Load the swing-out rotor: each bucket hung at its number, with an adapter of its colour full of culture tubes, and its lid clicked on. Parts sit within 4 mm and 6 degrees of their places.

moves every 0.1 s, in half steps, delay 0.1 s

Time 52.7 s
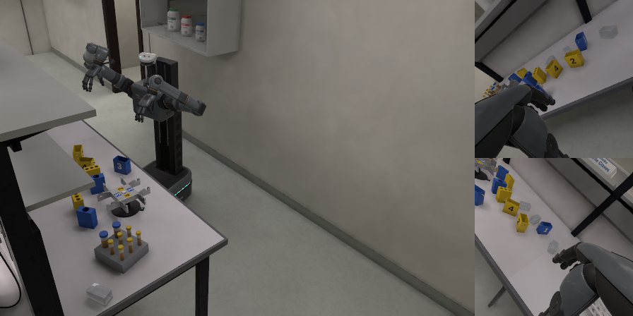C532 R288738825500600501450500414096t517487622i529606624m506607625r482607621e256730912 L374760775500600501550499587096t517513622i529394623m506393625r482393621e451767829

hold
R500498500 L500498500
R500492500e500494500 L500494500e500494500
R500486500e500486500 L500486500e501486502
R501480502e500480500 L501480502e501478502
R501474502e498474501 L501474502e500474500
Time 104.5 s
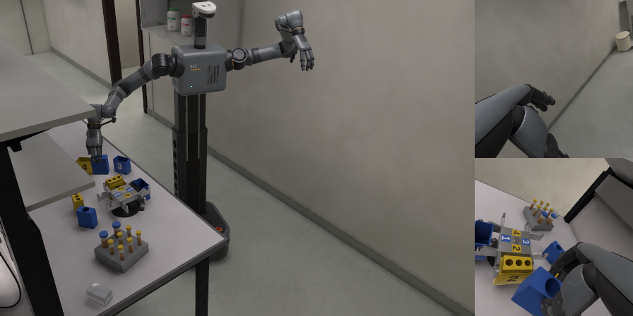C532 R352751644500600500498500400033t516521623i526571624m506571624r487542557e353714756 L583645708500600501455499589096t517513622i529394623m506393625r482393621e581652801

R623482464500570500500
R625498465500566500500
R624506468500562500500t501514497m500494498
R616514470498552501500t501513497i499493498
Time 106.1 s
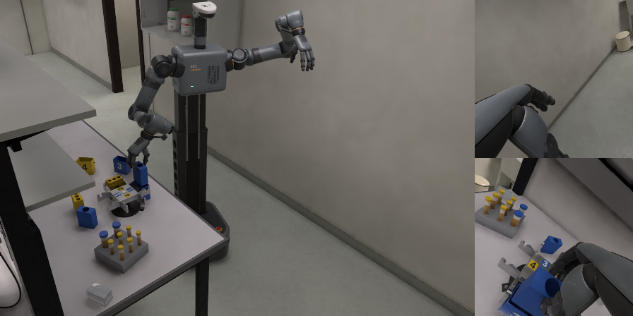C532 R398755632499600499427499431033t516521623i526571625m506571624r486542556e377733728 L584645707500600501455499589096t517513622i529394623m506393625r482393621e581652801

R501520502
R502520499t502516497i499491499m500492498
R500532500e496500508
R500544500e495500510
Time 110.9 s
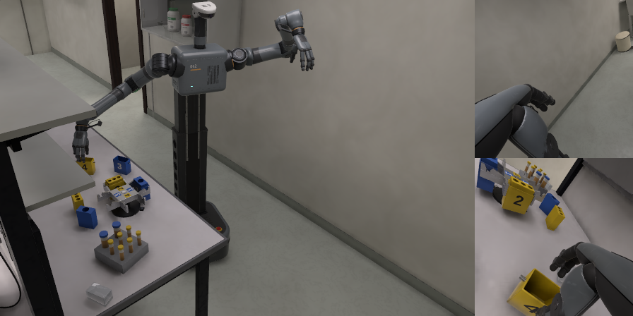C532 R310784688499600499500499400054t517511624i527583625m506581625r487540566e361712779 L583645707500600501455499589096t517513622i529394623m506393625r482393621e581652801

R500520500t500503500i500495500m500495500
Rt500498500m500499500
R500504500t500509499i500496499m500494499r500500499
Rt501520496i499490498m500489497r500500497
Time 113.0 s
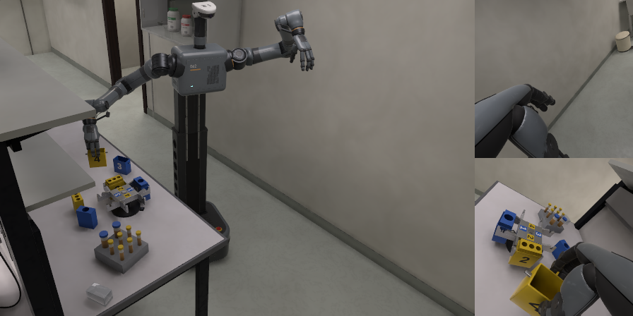C532 R344754654498600499533500406041t517516624i526574625m506574625r486543556e351710761 L583645707500600501455499589096t517513622i529394623m506393625r482393621e581652801

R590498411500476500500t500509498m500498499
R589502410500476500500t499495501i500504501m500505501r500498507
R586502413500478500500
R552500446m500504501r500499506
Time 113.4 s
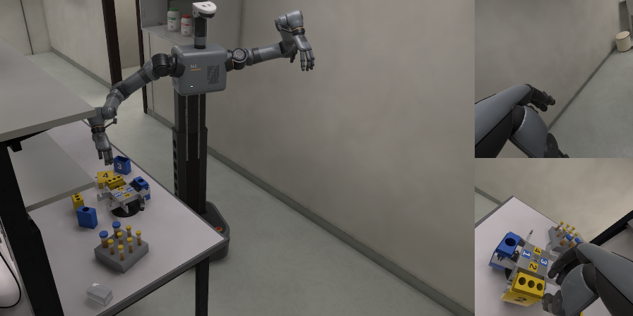C532 R366754631499600500551501414033t517523623i526572625m506572624r487541562e350711740 L583645707500600501455499589096t517513622i529394623m506393625r482393621e581652801

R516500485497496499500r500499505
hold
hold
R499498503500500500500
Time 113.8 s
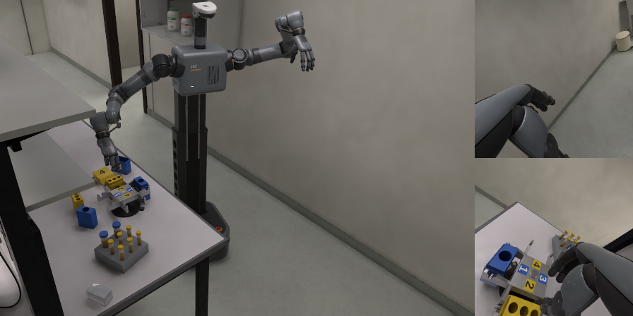C532 R368754629499600499553500415036t516521624i526573625m506573624r487540566e351712738 L584645707500600501455499589096t517513622i529394623m506393625r482393621e581652801

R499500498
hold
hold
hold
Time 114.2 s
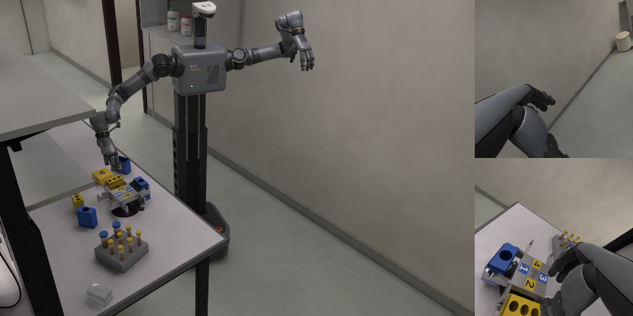C532 R368754629499600499553500415036t516521624i526573625m506573624r487540567e350712737 L583645707500600501455499589096t517513622i529394623m506393625r482393621e581652801

hold
R490510516501508497500t500496500i500503500m500503500
R478522530504518492500t500491500i501509500m500509500
R464536545506534486500t500486500i501514500m500514500
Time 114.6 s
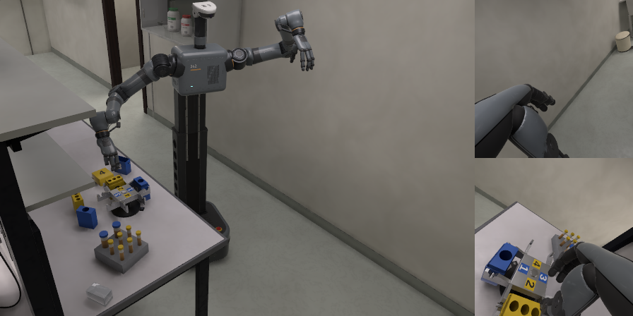C532 R367756631501600500549500413040t516519624i526575625m506575624r487540567e351713741 L583645707500600501455499589096t517513622i529394623m506393625r482393621e581652801

R453546558508550479500t500483500i502516500m500516500
R449548566508560472500t500482500i502517500m500517500
R450546568505564469500t501485499i501513500m500517500
R451546565501564468500t501487498i501510499m500514500
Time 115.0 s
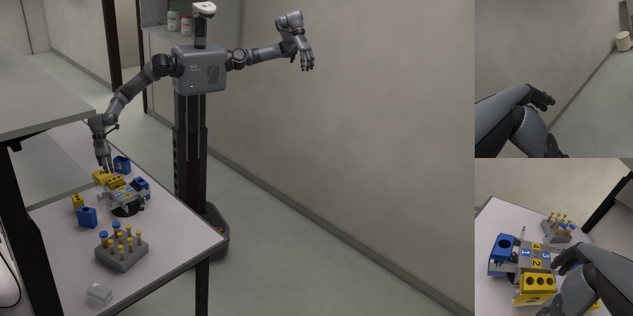C532 R357765644519598502512499401082t516498624i528596625m506596625r487540567e358719758 L583645707500600501455499589096t517513622i529394623m506393625r482393621e581652801

R454544562497564470500i501506499
R455544564493566471500t500495499i501505499
R454542569489566472500
R450538576488560476500e557502570
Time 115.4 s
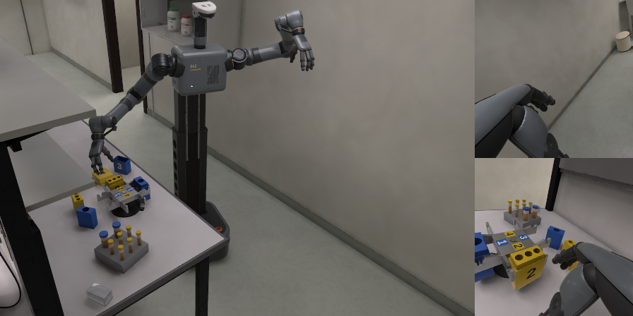C532 R346776659540589479456499410096t517487622i529605624m506607625r487540567e373725773 L583645707500600501455499589096t517513622i529394623m506393625r482393621e581652801

R450530576487554479500e532478570
R458516561490538486500e522478552
R473510542493522492500
R487516519
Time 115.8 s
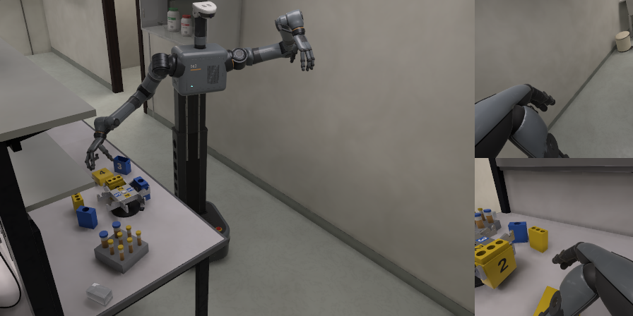C532 R338779672541582461432499426096t517487622i529605624m506607625r487540567e379721785 L583645708500600501455499589096t517513622i529394623m506393625r482393621e581652801

R497524503500502500500
R499518498
hold
hold
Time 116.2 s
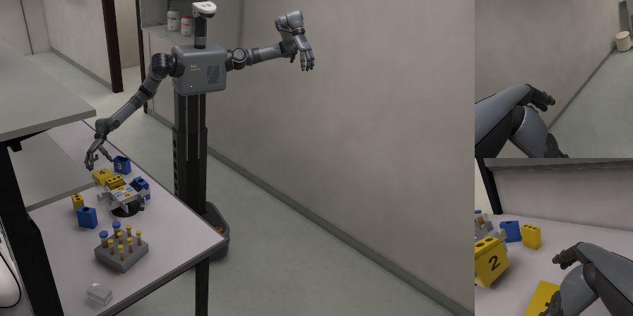C532 R337783673541582459431499428096t517487622i529605624m506607625r487540567e379722784 L583645707500600501455499589096t517513622i529394623m506393625r482393621e581652801

hold
hold
R501518497
R501534496
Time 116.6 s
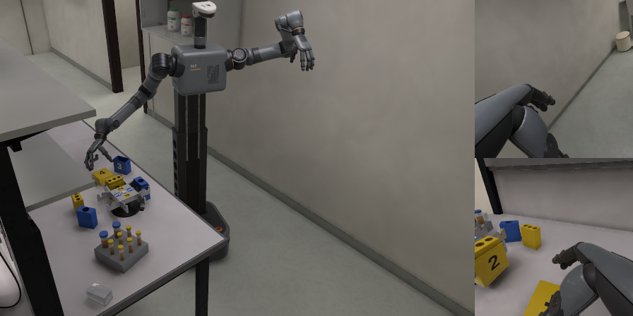C532 R337784673541582459431499428096t517487622i529605624m506607625r487540567e379722784 L583645708500600501455499589096t517513622i529394623m506393625r482393621e581652801

R499544498e486502490
R497550499e474494491
R498544501e474490491
R499532503e482494491
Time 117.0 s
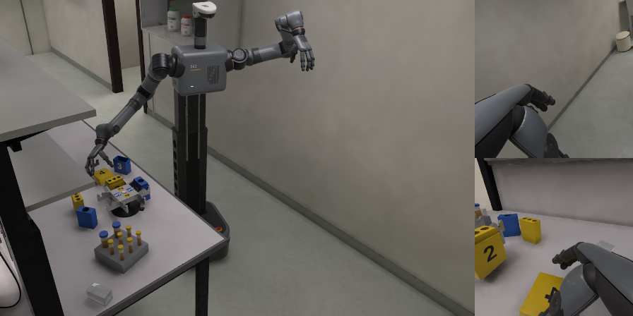C532 R337793672541582460431499428096t517487622i529605624m506607625r487540567e375722781 L583645707500600501455499589096t517513622i529394623m506393625r482393621e581652801

R499528503
R500528500
R502526499
R501522497
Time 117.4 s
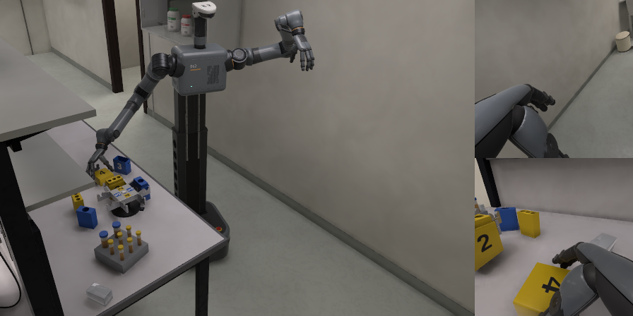C532 R337801673541582460431499428096t517487622i529605624m506607625r487540567e374722779 L583645707500600501455499589096t517513622i529394623m506393625r482393621e581652801

R499514498
hold
hold
hold
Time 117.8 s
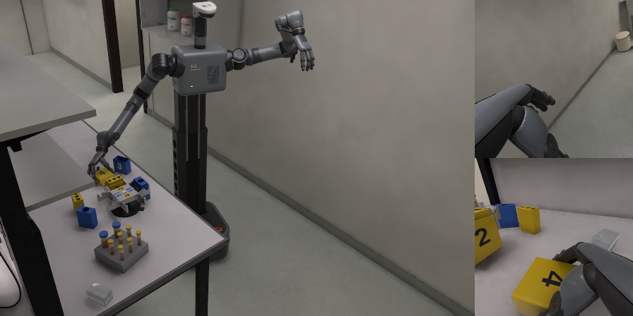C532 R337802672541582460431499428096t517487622i529605624m506607625r487540567e373722778 L584645707500600501455499589096t517513622i529394623m506393625r482393621e581652801

Rt500501500i500499500m500495500
Rm500489500
Rm500488500
Rt500506502m500495500
Rt500518505i500495501r500500499
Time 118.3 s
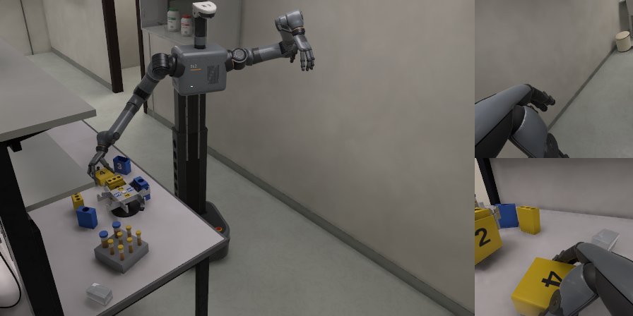C532 R337802672541582459431499428096t517484620i529604624m506597625r487540567e373722778 L584645707500600501455499589096t517513622i529394623m506393625r482393621e581652801

Rt500530507i499490503m500494501r500500497
Rt500538506i499484504m500488500
Rm500487500r500500497
Rt500530503i499482504m500486500r500500497
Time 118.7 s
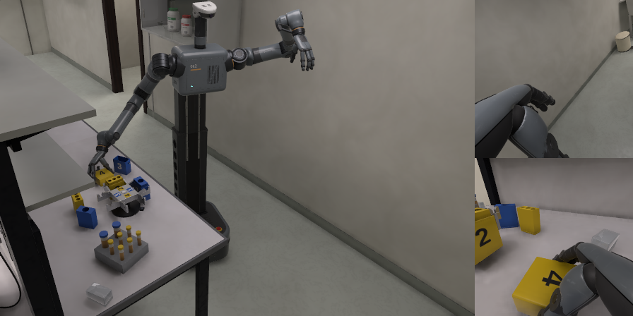C532 R337802672540582459431498428088t517495624i529603624m506597624r487540564e373722778 L584645707500600501455499589096t517513622i529394623m506393625r482393621e581652801

Ri499481504r500500497
hold
Rt501524502m500487500r500500497
hold
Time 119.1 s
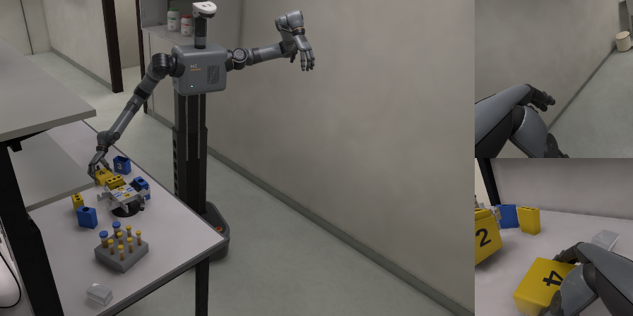C532 R337802672540582459431498428085t517498625i529602625m506596624r487540560e373722778 L584645707500600501455499589096t517513622i529394623m506393625r482393621e581652801

R498494501
R498476501t501523502r500501498
R500456500504500501500
R501436497509502508500
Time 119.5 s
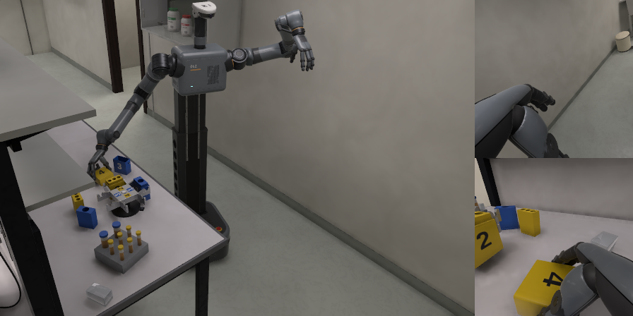C532 R336797672540583460431499428081t515500625i528600625m506594625r487541557e375722781 L583645707500600501455499589096t517513622i529394623m506393625r482393621e581652801

R502436499515504514500r500501499
R500454500524504522500
R497474497527504527500e516514491
R494484495527506527500e493502490
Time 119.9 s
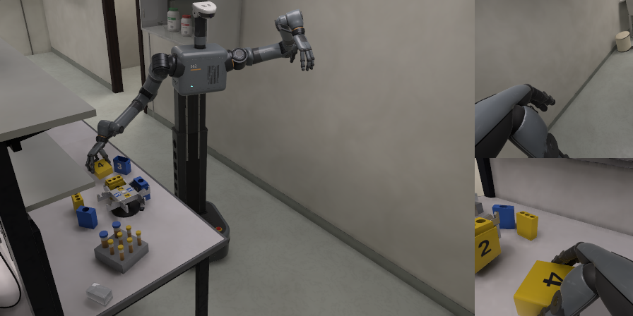C532 R336787673523594476428500431081t515500625i528600625m506594625r487542557e381725781 L584645707499600501455499589096t517513622i529394623m506393625r482393621e581652801

R491488497527506527500e476494489
R489488497530506528500t503521502r500501500e467494483
R489490497533506532500e474504470
R489492497537506532500e495520456
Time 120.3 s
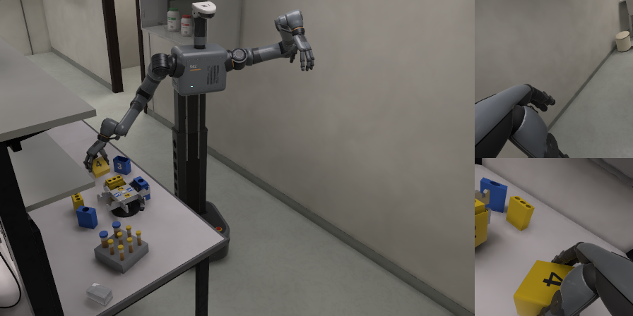C532 R333785673503600495425499434081t516500625i528600625m506594625r486543556e376725777 L583645707500600501455499589096t517513622i529394623m506393625r482393621e581652801

R489496497545506536500e496526440
R488500495550508541500
R484502495553508542500
R480504496555508542500
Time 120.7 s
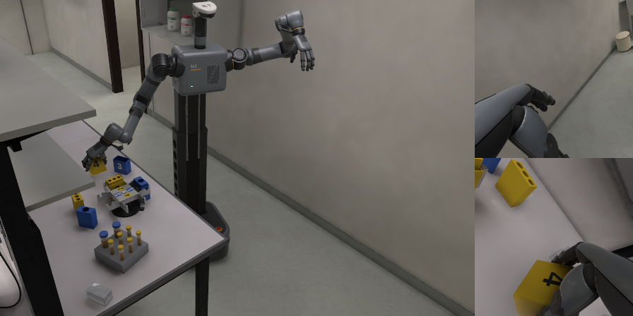C532 R329785674475592531421499439081t517499625i528600625m506594625r486543557e374730762 L584645707500600501455499589096t517513622i529394623m506393625r482393621e581652801

R478506496554510540500
R477506499553508536500
R479502500542506529500
R484502501529504518500
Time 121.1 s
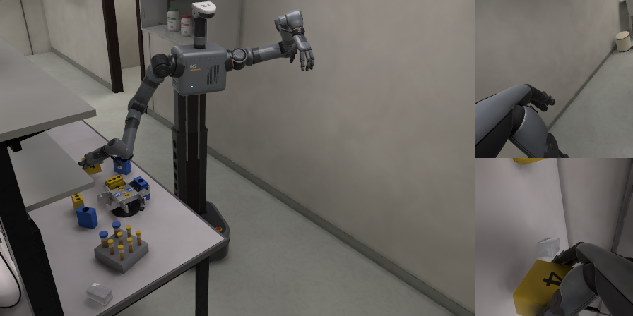C532 R323785674456564563417499444081t517499625i528600625m506594625r486543557e372731745 L583645707500600501455499589096t517513622i529394623m506393625r482393621e581652801

R490510501516502510500t502520502i499484503m499489500
R496522501
R499520503
R503510501
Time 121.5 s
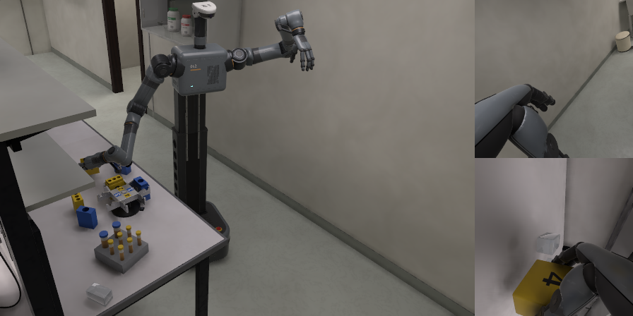C532 R321789675454557568417499445081t518499625i528600625m506594626r486543557e372732740 L583645707500600501455499589096t517513622i529394623m506393625r482393621e581652801

R502502499500500500500
Rt499519502i499485503m499488500
hold
R503504501498494501500
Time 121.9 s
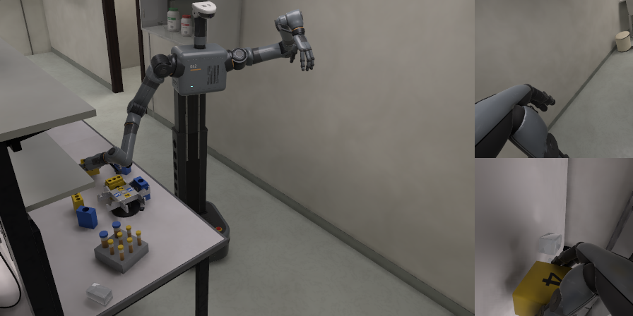C532 R321789674454557568417499445081t517498625i528598626m506593626r486543557e373732740 L583645707500600501455499589096t517513622i529394623m506393625r482393621e581652801

R503514503496486501500
R504520505496480501500
R503522503496482501500
R503522501496486501500
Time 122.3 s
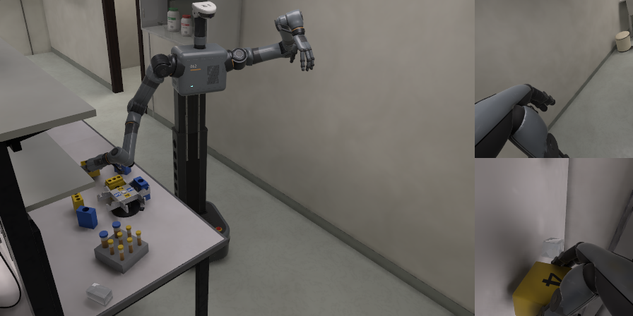C532 R322793675446558560424497435081t517498625i528598626m506593627r486543557e372731745 L583645707500600501455499589096t517513622i529394623m506393625r482393621e581652801

R501522502
R502514499
R501504497
hold
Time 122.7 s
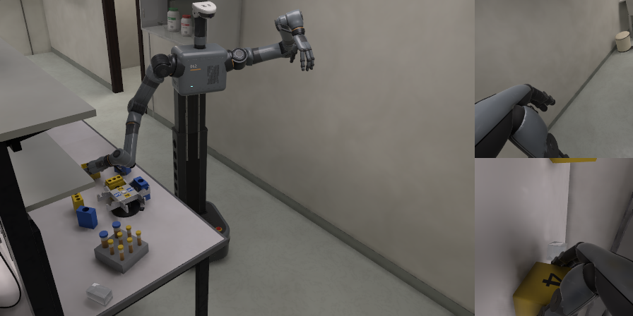C532 R322796675444559558426496433081t517498625i528598626m506593627r486543557e372732745 L584645707500600501455499589096t517513622i529394623m506393625r482393621e581652801

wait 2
R500502500t500510502i500493502m500494500
Rt501500500i500501500m500500501
R500502500502500499500t501500500m500501500
Rt500501500i500501500m500501500
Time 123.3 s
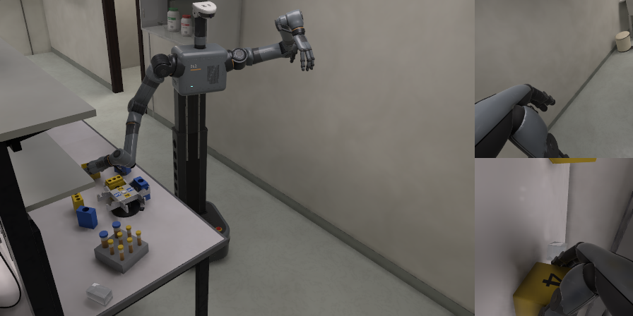C532 R322796675444558558426496433085t517496624i528599626m506595627r486543557e372732745 L584645707500600501455499589096t517513622i529394623m506393625r482393621e581652801

R498500501t499500500i500502500m500502500
Rt499498500m500503500
Rt500497499i500502499m500504500
Rt500497499
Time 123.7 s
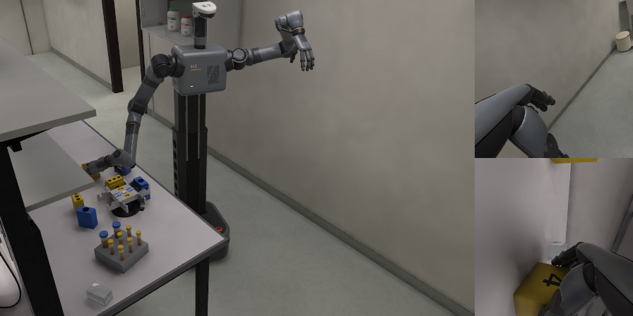C532 R322796675444558558426496433090t517493624i528600625m506598627r486543557e372732745 L583645707500600501455499589096t517513622i529394623m506393625r482393621e581652801

hold
hold
Rt500501500i500504499
hold
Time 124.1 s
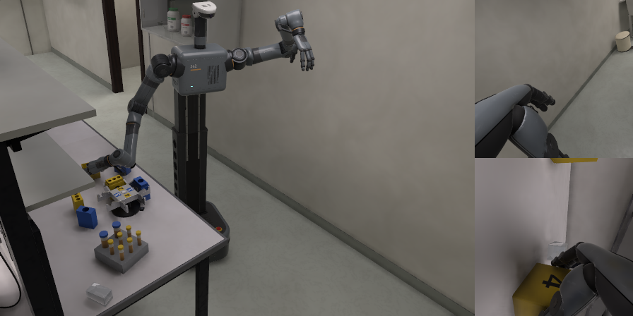C532 R322796675444558558426496433091t517492623i528599626m506599627r486543557e372732745 L583645707500600501455499589096t517513622i529394623m506393625r482393621e581652801

Ri500503499
hold
Ri500499500
hold
hold
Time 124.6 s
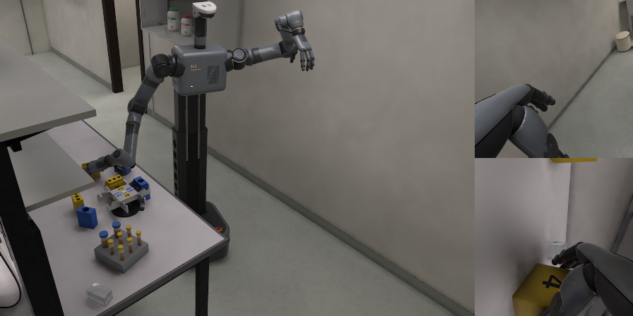C532 R322796675444558558426496433091t517493623i529601625m506599627r486543557e372732745 L583645707500600501455499589096t517513622i529394623m506393625r482393621e581652801

hold
hold
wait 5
R500488500e490494503
R500470500
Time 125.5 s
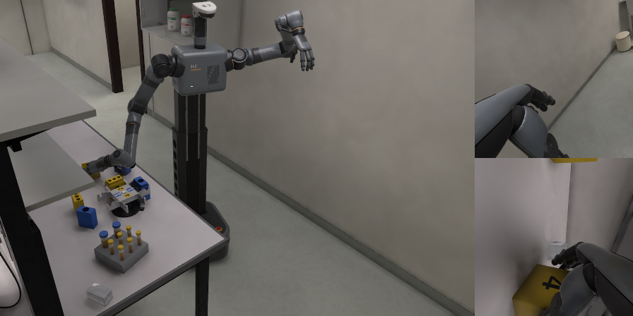C532 R322795675444558558426496433091t517493623i529601625m506599627r486543557e371731745 L583645707500600501455499589096t517513622i529394623m506393625r482393621e581652801

R498444501t500498500i500502500m500505499r500499504
R498418501t500496499i500503499m500506498r500499505
R500414500r500499505
R501434502r500499504
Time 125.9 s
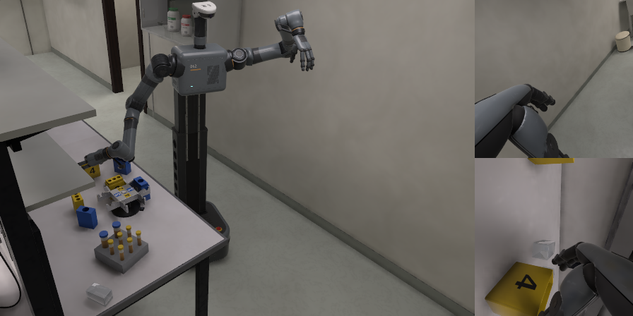C532 R322780675444559558426496432096t517490623i529603624m506605625r487542561e368728750 L583645707500600501455499589096t517513622i529394623m506393625r482393621e581652801

R500462500t500498500i500502500r500499504
R499486498m500501500r500499503
Ri500501500r500499502
Rr500500502
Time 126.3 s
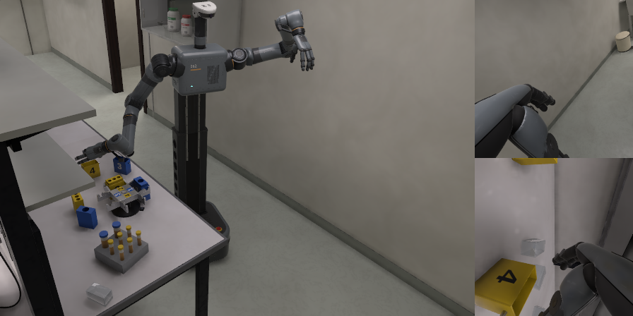C532 R322775675444558558426496433096t517488622i529605624m506606625r487540565e367728751 L583645707500600501455499589096t517513622i529394623m506393625r482393621e581652801

hold
R499500503497496499500t500507501i499491501m500496499r500500501
R498498507494486494500t500512501i499489501m500490499
R497498511490472486500t500513501i499489500m500489500
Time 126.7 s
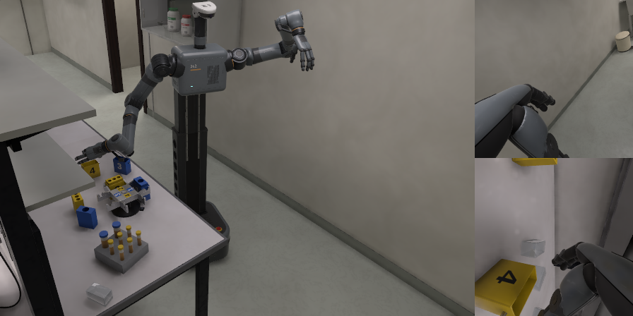C532 R321775675442562552431497427085t517496623i528595625m506599624r487540567e366727754 L584645707500600501455499589096t517513622i529394623m506393625r482393621e581652801

R496498514483458480500i500496500m500495500e473454588
R493496517481448472500i500497500m500495500
R493494517484442467500t500494499m500498500
R494494514486444469500t500504501i499492500m500492500r500500498
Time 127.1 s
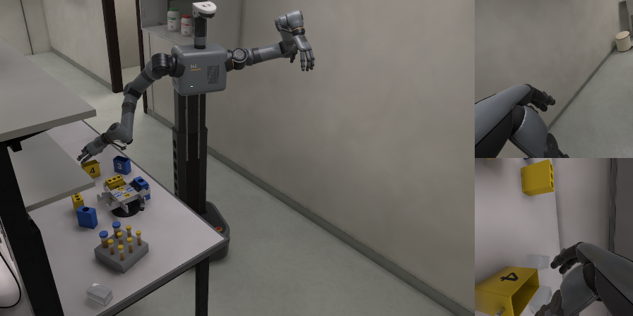C532 R320775677441577525459498409075t517501624i528591625m506593624r487540567e360714774 L583645707500600501455499589096t517513622i529394623m506393625r482393621e581652801

R495496510490452474500t500500499i500499500m500498500r500500499
R494498506493462477500t500499499r500500501
R495500504496468480500t500496498r500500501
R495500504499472484500t500499499m500500501e478452511
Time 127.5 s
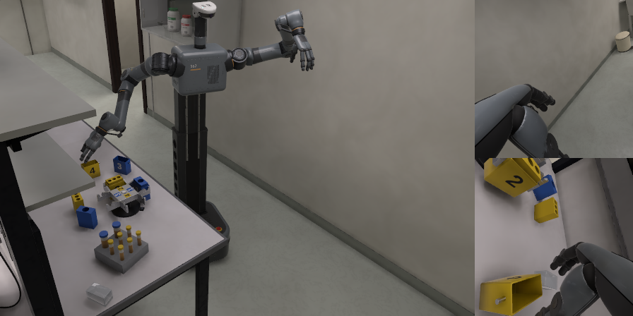C532 R320775678452587503489498401074t517500624i528590625m506591624r487540567e355700783 L583645707500600501455499589096t517513622i529394623m506393625r482393621e581652801

R494498506500474485500t500509501i500495500m500495500r500500498
R495500506500476485500t500502500i500501500m500500499r500501500e472448496
R495500506502476485500m500501500r500500501e479462494
R495500504503476484500t500498499m500503500r500500501e491482497
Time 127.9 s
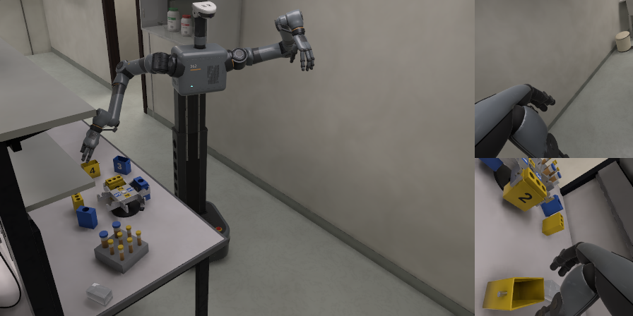C532 R319775679462592496508499400070t517503624i528590625m506590624r487541567e350690783 L583645707500600501455499589096t517513622i529394623m506393625r482393621e581652801

R496500501502476485500i500501500e495492497
R497502503503476484500e494494494
R497504503504476486500e490492488
R501504502506476486500e483486478
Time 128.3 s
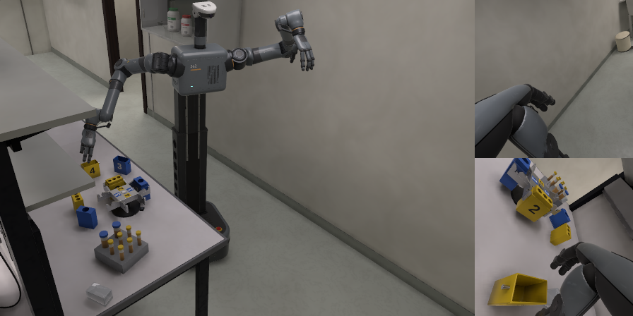C532 R319776680473596492526499403072t517503623i528591625m506591625r487540567e348688781 L584645707500600501455499589096t517513622i529394623m506393625r482393621e581652801

R499502503506474486500e482488474
R498502501507474483500e490510476
R499502498507472483500e498532473
R500504500507470483500e503546470
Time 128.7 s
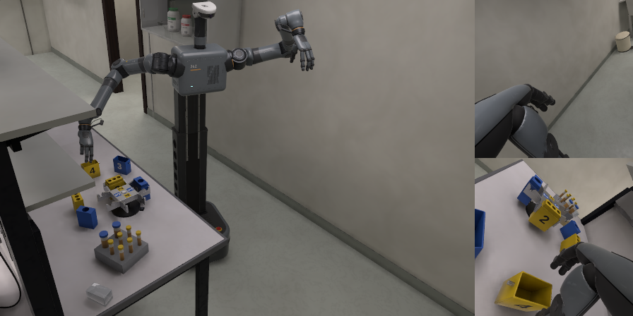C532 R319776680486599492545500411072t517503623i528591625m506591625r487540567e346690776 L583645707500600501455499589096t517513622i529394623m506393625r482393621e581652801

R498506501510468484500e507556460
R498506501512470484500
R499506498510474486500
R499504498506482492500
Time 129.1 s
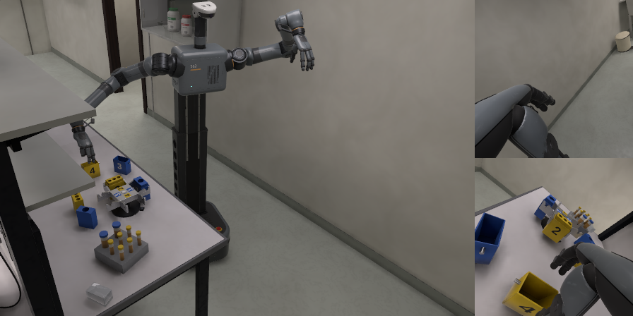C532 R319778680499600498563499423072t517503623i528591625m506591625r487540567e346698767 L583645707500600501455499589096t517513622i529394623m506393625r482393621e581652801

hold
hold
hold
hold
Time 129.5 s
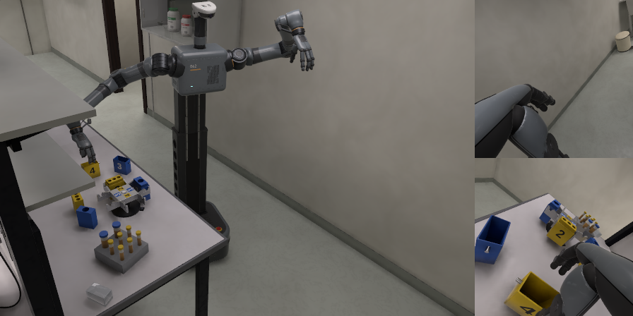C532 R319778680500600499566499425072t517503623i528591625m506591625r487540567e346698765 L583645707500600501455499589096t517513622i529394623m506393625r482393621e581652801

hold
R499516498503502501500t500504500i500498500m500497500
R501532497t500510500i499492500m500492500
R502540499503502501500t500513500i499489500m500488500
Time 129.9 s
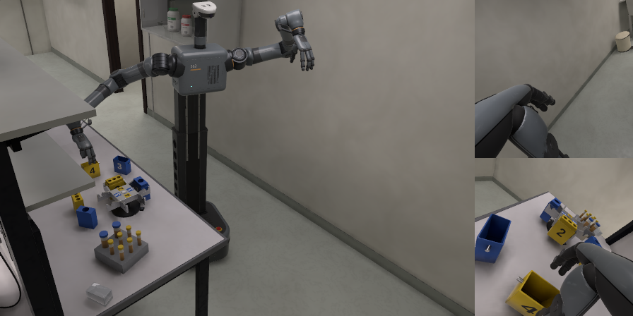C532 R319781680499600500565500424064t517507623i527588625m506588625r487540567e346700764 L583645707500600501455499589096t517513622i529394623m506393625r482393621e581652801

R503542501t500512500i499489500m500488500
R503532501t500499500i500497500m500496500
R500520500t500507499i500497499m500497499r500500499
Rt501518497i499492499m500492498r500500497
